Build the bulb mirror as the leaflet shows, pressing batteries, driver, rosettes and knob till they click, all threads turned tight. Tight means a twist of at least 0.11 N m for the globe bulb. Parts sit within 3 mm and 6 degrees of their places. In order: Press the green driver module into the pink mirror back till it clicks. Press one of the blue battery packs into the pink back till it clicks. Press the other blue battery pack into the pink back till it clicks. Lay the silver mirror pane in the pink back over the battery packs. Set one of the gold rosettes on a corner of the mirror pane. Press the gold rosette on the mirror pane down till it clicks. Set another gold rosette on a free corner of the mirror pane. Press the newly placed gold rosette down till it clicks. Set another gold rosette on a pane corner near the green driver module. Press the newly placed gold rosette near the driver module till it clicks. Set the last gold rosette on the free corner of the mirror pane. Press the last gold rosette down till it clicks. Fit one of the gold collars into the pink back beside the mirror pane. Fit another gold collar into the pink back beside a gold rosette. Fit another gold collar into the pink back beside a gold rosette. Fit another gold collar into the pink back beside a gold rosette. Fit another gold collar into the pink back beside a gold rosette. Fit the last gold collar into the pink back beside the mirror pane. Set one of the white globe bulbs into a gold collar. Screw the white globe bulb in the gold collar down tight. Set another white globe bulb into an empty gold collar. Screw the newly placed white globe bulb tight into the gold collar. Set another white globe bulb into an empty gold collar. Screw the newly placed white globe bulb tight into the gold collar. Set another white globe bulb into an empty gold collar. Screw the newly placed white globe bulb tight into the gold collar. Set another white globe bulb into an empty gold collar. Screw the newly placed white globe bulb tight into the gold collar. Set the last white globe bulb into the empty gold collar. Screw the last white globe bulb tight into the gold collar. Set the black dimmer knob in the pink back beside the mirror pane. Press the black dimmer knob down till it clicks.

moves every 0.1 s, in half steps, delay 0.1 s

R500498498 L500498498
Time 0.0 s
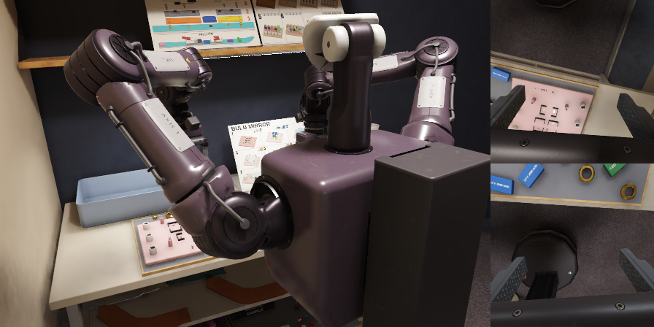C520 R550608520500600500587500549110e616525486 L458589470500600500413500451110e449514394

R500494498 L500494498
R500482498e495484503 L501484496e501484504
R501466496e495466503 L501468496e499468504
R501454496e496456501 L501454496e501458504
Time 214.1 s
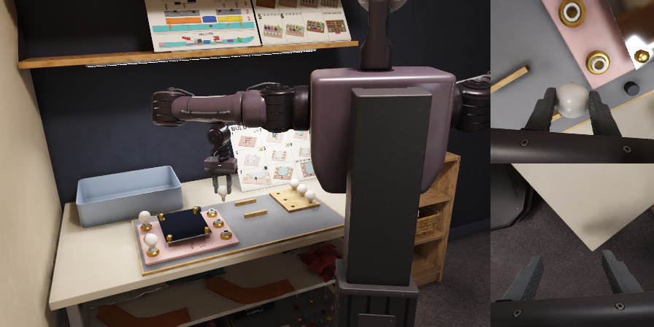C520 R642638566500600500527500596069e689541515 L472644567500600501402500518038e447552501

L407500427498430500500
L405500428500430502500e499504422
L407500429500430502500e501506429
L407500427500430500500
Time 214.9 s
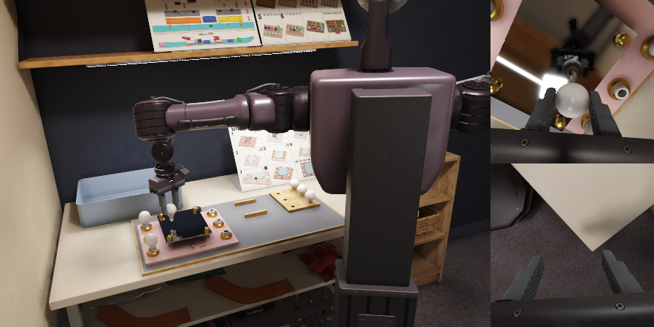C520 R642638566500600500527500596069e689541515 L429645535500600500439500421038e446550468

L439498452500454500500
L464498470500472502500
L485498486500488502500
L497498495
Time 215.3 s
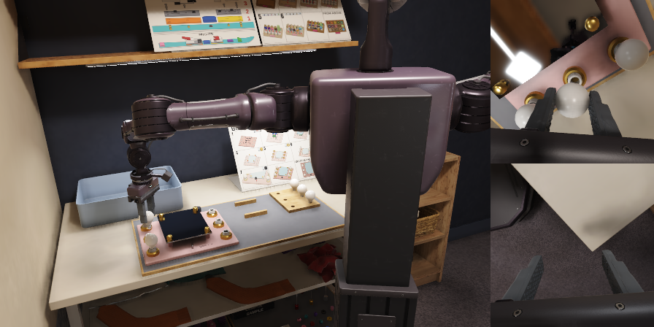C520 R642638566500600500527500596069e689541515 L415646524500600500471500404038e447549464

L502498498500500500500
hold
L501500496
L503512497
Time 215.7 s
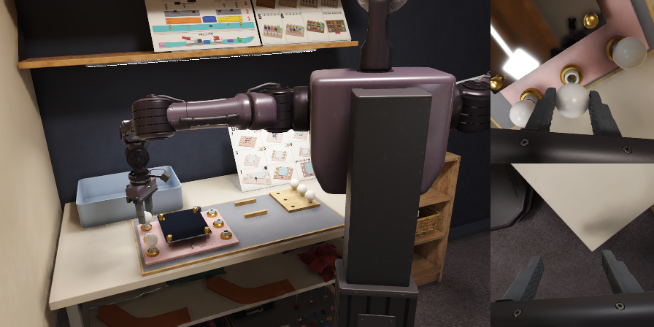C520 R642638566500600500527500596069e689541515 L414646524500600500473500404038e447549464

L504524499
L502526498
L502520498
L502514498
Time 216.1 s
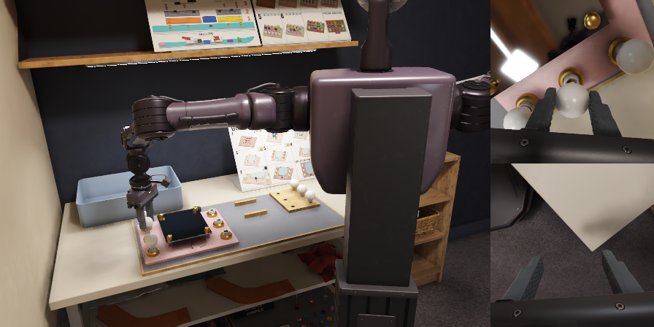C520 R642638566500600500527500596069e689541515 L415651524500600500473500404038e447550465

L502512498502508500500
L500506498502548500500
L501502496500590500500e498490510
L501502496500610500500
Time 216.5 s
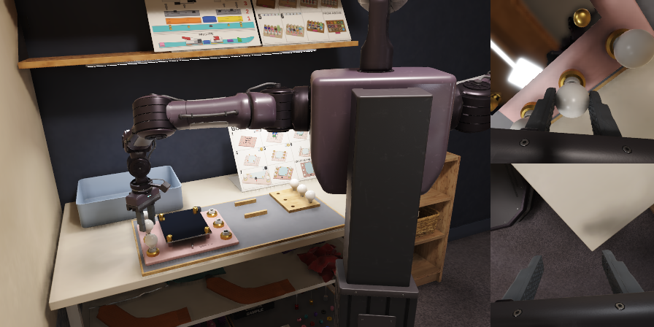C520 R642638566500600500527500596069e689541515 L415653524500600500449500414038e446549466

L501502496500614500500
L501502496500616502500
L501502496500616502500e499486514
L499502496500614500500
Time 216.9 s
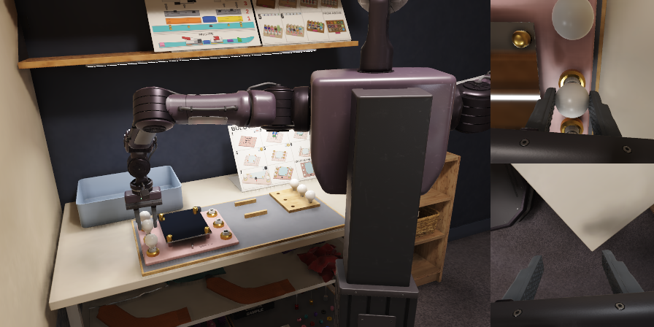C520 R642638566500600500527500596069e689541515 L415653524500600501401500483038e446545468

L499502496500614500500
L499502496500616502500e499486516
L499502496500614502500
L498502498500614502500
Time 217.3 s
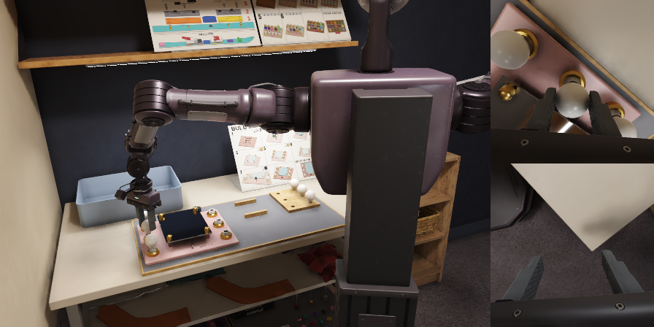C520 R642638566500600500527500596069e689541515 L415653524501600501424500564038e446541470

L498502498500614502500e499490514
L498502498500614502500
L498502498500616502500
L498502498502614502500
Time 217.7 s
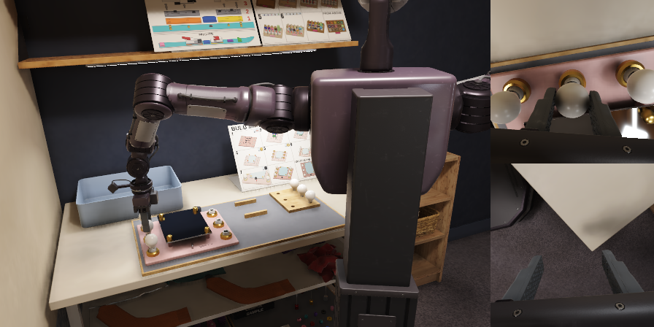C520 R642638566500600500527500596069e689541515 L415653524501600500500500600038e446538473

L498502498502614502500e500494510
L498502498500614502500
L498502498500614500500
L498502498500616500500
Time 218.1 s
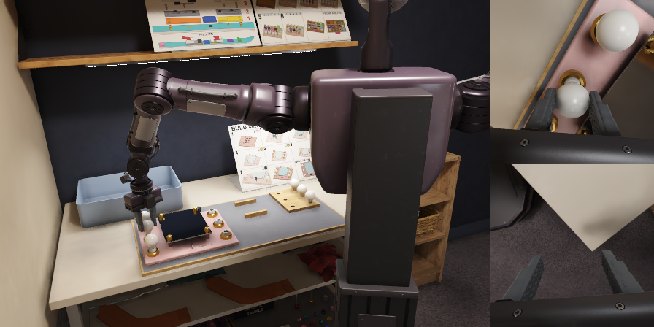C520 R642638566500600500527500596069e689541515 L415653524500600500576500565038e446535475

L500502498500616502500
L500502498500614502500e501492513
L500502498500614500500
L500500498500614500500
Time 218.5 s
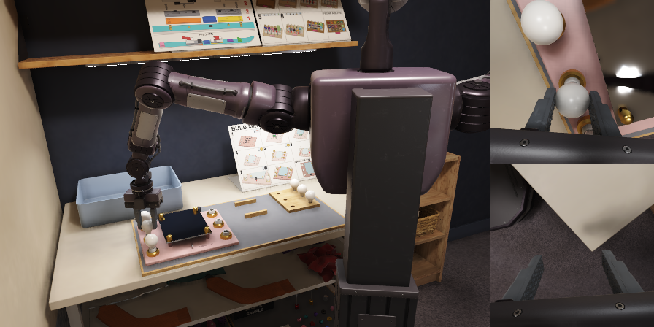C520 R642638566500600500527500596069e689541515 L415653524500600500599500483038e447532478

L500500498500606502500
L500498498500566500500
L500498498500524500500
hold
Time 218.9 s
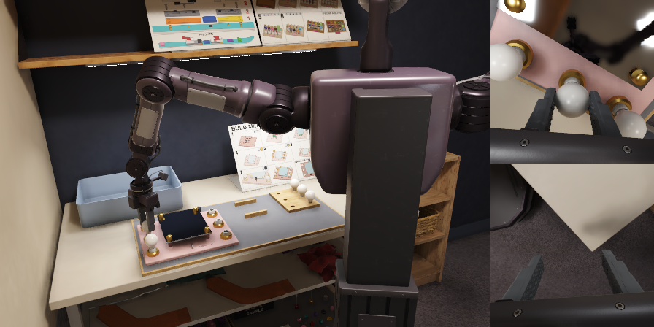C520 R642638566500600500527500596069e689541515 L415653524500600500570500429038e448529481

hold
L500498498502500500508
hold
hold
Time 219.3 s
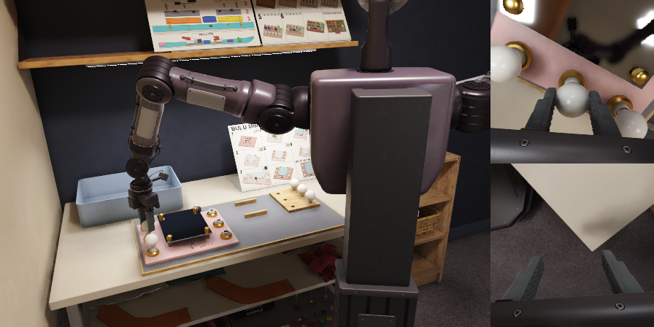C520 R642638566500600500527500596069e689541515 L415653524500600500570500428038e448529481

hold
L503498497500492500500
L503498497500450500500
L500498498500406500500e495518487
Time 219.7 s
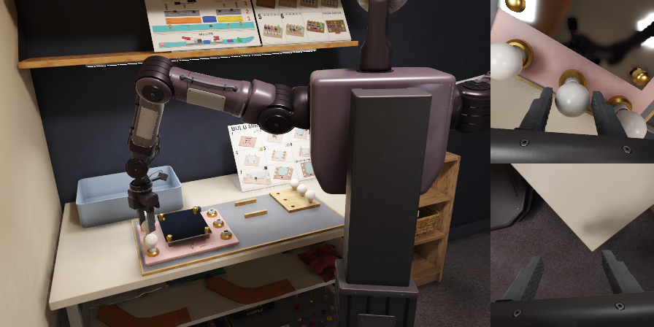C520 R642638566500600500527500596069e689541515 L415653524500600500575500434046e448529481

L500498498500386500500
L500498498500384500500
L502500498500384500500
L502498498500384500500e497520487
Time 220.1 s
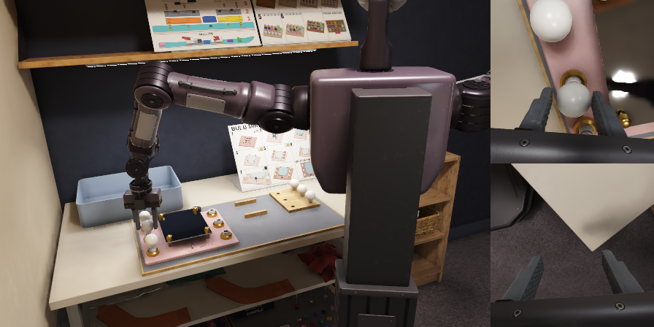C520 R642638566500600500527500596069e689541515 L414653524500600500599500514046e447532478

L502498498500384500500
L500498498500382500500
L501498496500382500500
L502498498500384500500e498518491
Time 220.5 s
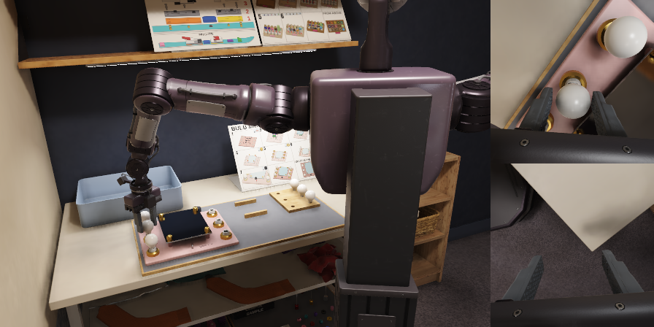C520 R642638566500600500527500596069e689541515 L414653524500600500551500586046e446535475

L502498498500384500500
L500498498500384500500
L500498498500384500500e498520491
L502498498500382500500
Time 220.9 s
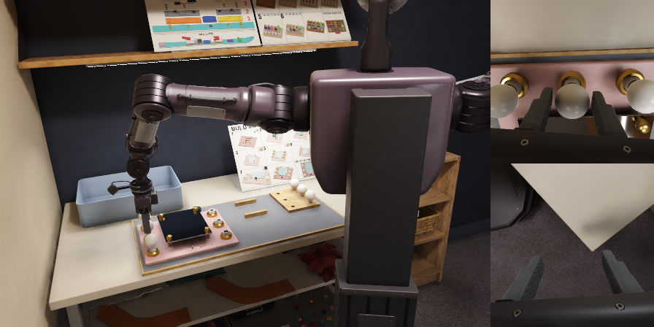C520 R642638566500600500527500596069e689541515 L414653524500600500465500594046e446539472

L502498498500382500500
L501498496500384500500
L500498498500384500500e499522494
L500498498500384500500
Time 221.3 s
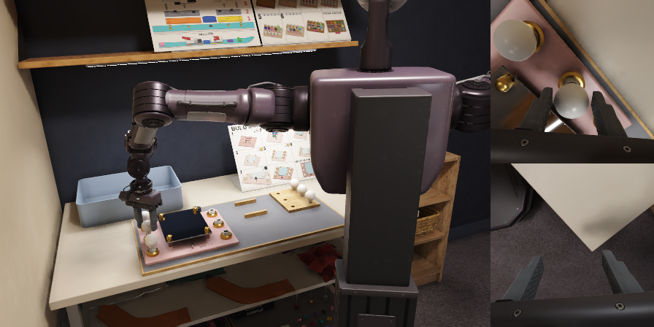C520 R642638566500600500527500596069e689541515 L415653524500600500405500531046e446542470

L502498498500384500500
L503498497500382500500
L500498498500382500500e498522489
L500496498500392500497
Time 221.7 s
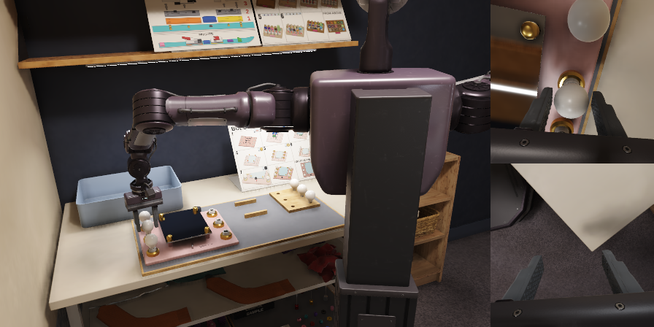C520 R642638566500600500527500596069e689541515 L415654524500600500417499445046e446546468

L502498498500434500496
L502500498500478500500
L502498498
hold
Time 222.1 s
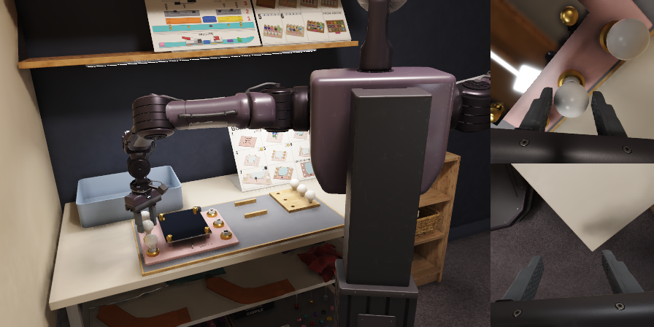C520 R642638566500600500527500596069e689541515 L415654524500600500445500416042e446549467

L502498498502500500497
hold
L501498496500500500497
hold
hold
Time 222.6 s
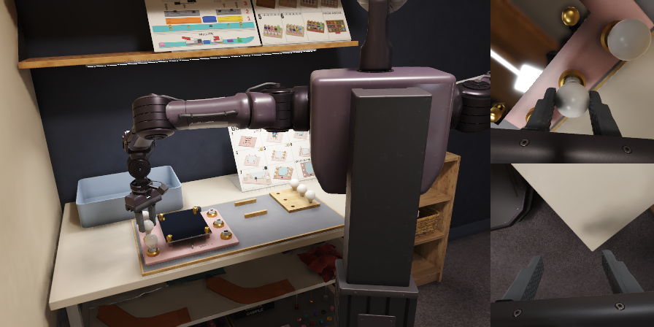C520 R642638566500600500527500596069e689541515 L415654524500600500445500416038e446549466

L501498496500508500500
L501498496500550500500
L501498496500594500500
L501498496500614500500e498486510
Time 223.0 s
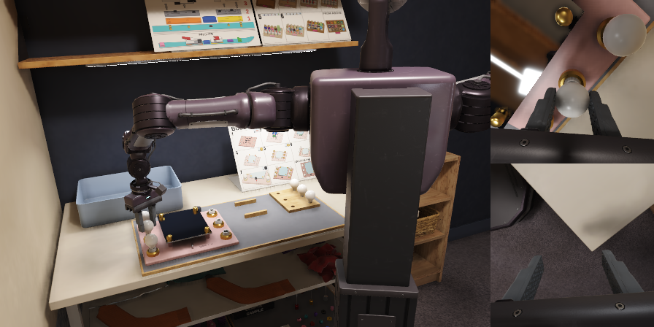C520 R642638566500600500527500596069e689541515 L415654524500600500433500426038e446548467

L501498496500618502500
L501498496500618502500
L501498496500618500500
L499498496500618502500e499488512
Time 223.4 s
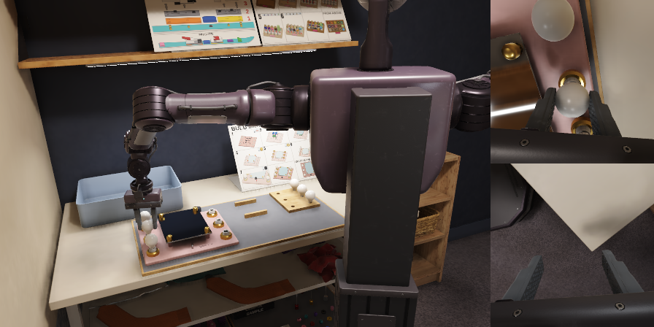C520 R642638566500600500527500596069e689541515 L415654524500600501400500504038e446544469

L499498496500618502500
L499498496500618502500
L499498496500618502500
L498498498500618502500e499490512
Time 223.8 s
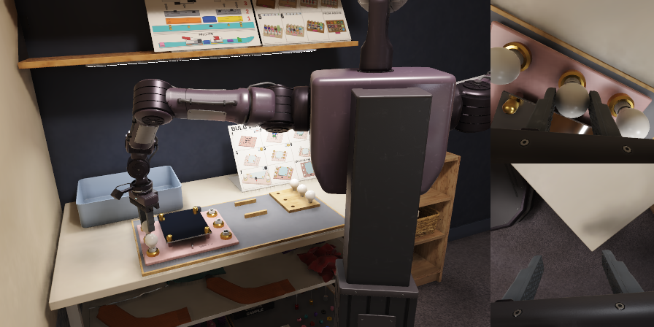C520 R642638566500600500527500596069e689541515 L415654524500600500441500581038e446540471

L498498498500618502500
L498498498500618502500
L498498498500620502500
L498498498500618500500
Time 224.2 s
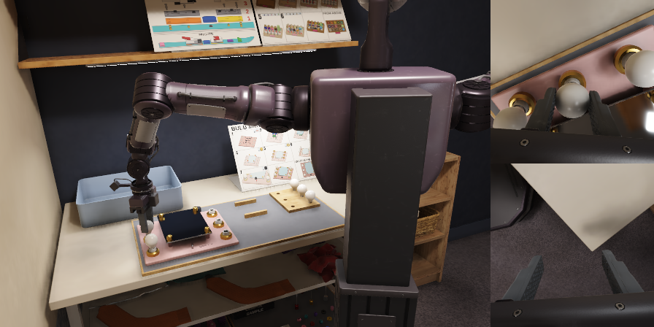C520 R642638566500600500527500596069e689541515 L415654524500600500526500597038e446537474

L500498498500618500500e501490513
L500498498500618502500
L500498498502618500500
L501498496500618500500
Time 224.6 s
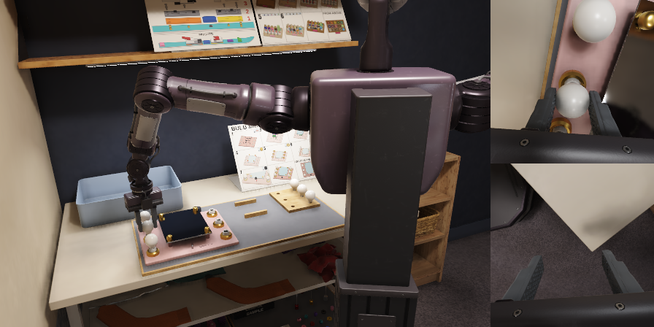C520 R642638566500600500527500596069e689541515 L415654524500600500592500539038e447534477

L501498496500616502500
L501498496500616500500e501492513
L500498498500610500508
L500498498500568502500
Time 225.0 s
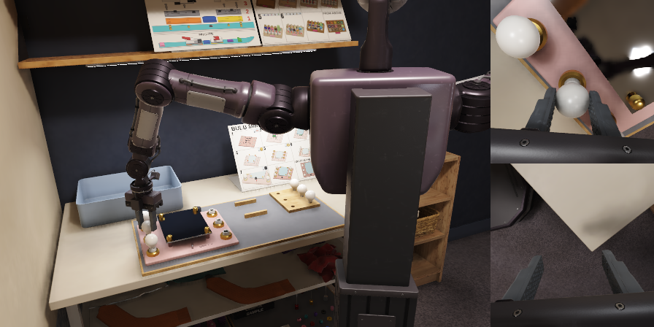C520 R642638566500600500527500596069e689541515 L415654524500600500588500453038e447531480

hold
L500498498500502500500
hold
hold
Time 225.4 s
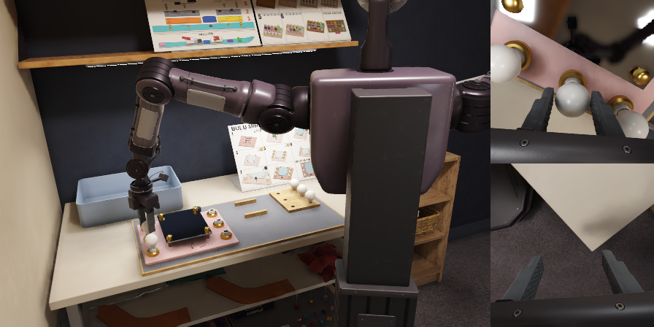C520 R642638566500600500527500596069e689541515 L415654524500600500570500429046e447530481

L502498498500492500500
L502498498500450500500
L500498498502406500500
L500498498502388500500
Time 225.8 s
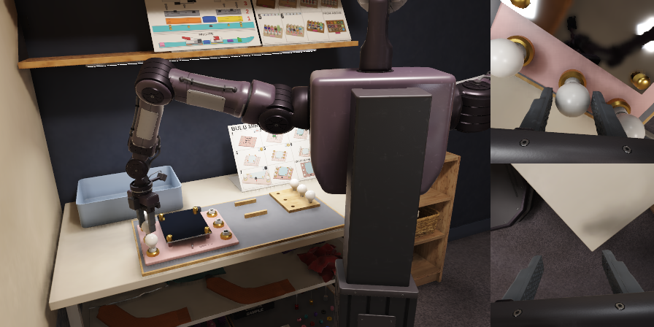C520 R642638566500600500527500596069e689541515 L415654524500600500581500441046e447530481

L503498497500384500500e495522485
L503498497500382500500
L502498498500382500500
L501498496500384500500
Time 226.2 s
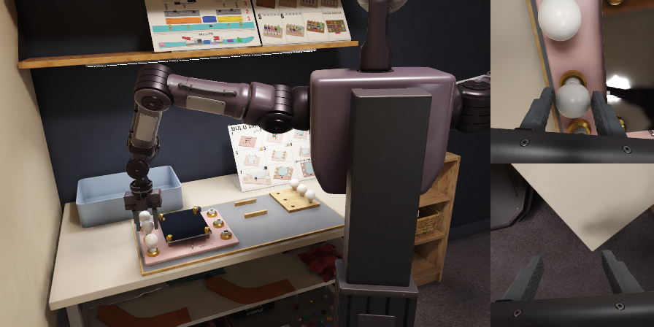C520 R642638566500600500527500596069e689541515 L415654524500600500597500525046e447534477

L502498498500384500500
L502498498500382500500e497522487
L502498498500384500500
L500498498500384500500
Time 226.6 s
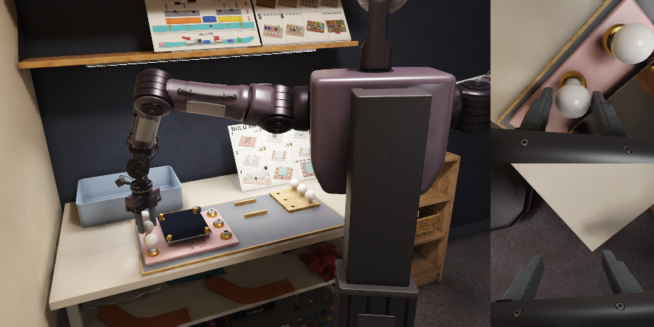C520 R642638566500600500527500596069e689541515 L415654524500600500541500591046e446537474

L500498498500384500500
L502498498500384500500
L500498498500384500500e499522487
L500498498500382500500
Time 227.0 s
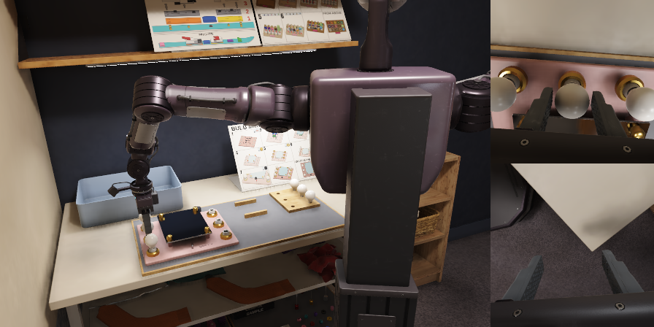C520 R642638566500600500527500596069e689541515 L415654524500600500455500589046e446540472

L502498498500382500500
L501498496500384500500
L500498498500384500500
L502498498500382500500e500520492
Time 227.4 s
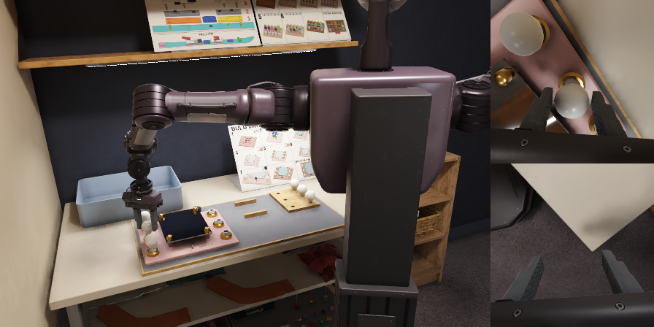C520 R642638566500600500527500596069e689541515 L415654524500600500402500520046e446544469

L502496498500382500500
L500496498500384500500
L500498498500392500500
L503500497500432500500e500516498
